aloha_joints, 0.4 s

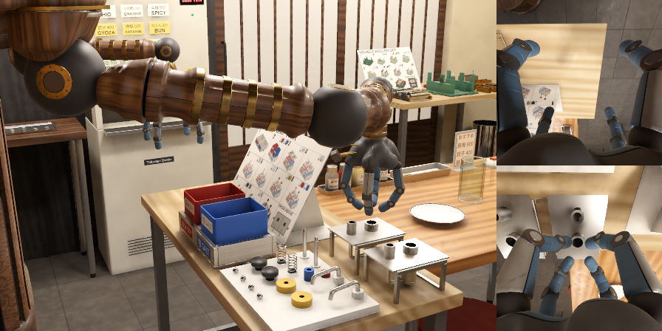R joints 25 80 -90 74 80 -87 4, 800 -101 127, 0 0 -100, 70 71 0, 40, tips 0 -31 176, 28 0 175, 0 28 175, -28 0 175. L joints 94 87 -93 115 87 -88 -24, 498 573 194, 1 -2 -100, -70 71 -2, 176, tips 0 98 179, 97 0 179, 0 -98 179, -98 0 179. Torso joints 322. Base. Camera -26 -1191 639, 39 87 -29, 91 -42 -2
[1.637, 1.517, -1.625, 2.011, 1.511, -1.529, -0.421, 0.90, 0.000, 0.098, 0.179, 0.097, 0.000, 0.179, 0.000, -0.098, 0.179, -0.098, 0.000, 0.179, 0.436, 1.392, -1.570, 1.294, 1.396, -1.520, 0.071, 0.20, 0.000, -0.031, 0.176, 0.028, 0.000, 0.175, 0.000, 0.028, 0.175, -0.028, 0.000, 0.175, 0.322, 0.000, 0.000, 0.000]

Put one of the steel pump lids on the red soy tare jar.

[1.635, 1.518, -1.627, 2.014, 1.507, -1.529, -0.415, 0.90, 0.000, 0.098, 0.179, 0.098, 0.000, 0.179, 0.001, -0.098, 0.179, -0.098, 0.001, 0.179, 0.436, 1.392, -1.571, 1.294, 1.396, -1.520, 0.071, 0.25, 0.000, -0.036, 0.179, 0.035, 0.000, 0.179, 0.000, 0.034, 0.179, -0.035, 0.000, 0.179, 0.322, 0.000, 0.000, 0.000]
